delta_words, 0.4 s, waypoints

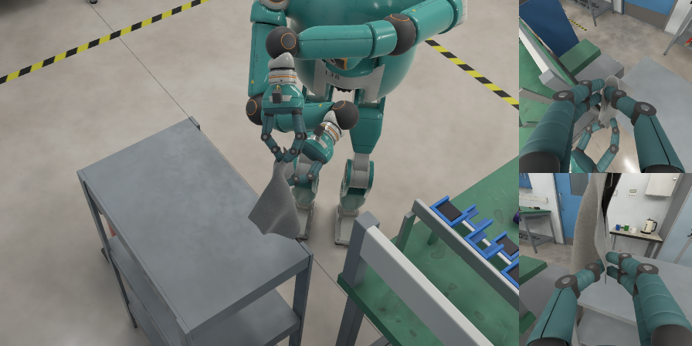R 73 1104 876, -62 13 -77, -78 -15 60, 0, tips 0 -6 147, 12 9 148, -12 7 148. L 57 975 841, 1 64 -77, -97 20 15, 0, tips 0 6 147, 12 -10 148, -12 -12 146. Camera 2152, 1 78 63, 100 -1 0

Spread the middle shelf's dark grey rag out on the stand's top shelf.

R left 12 away 8 tipaway 4 ccw 1 tipleft 3t500517492i500486494m500487494 L left 4 down 2 near 2 tipnear 3 cw 13 tipleft 1t500480489i500519491m500512496
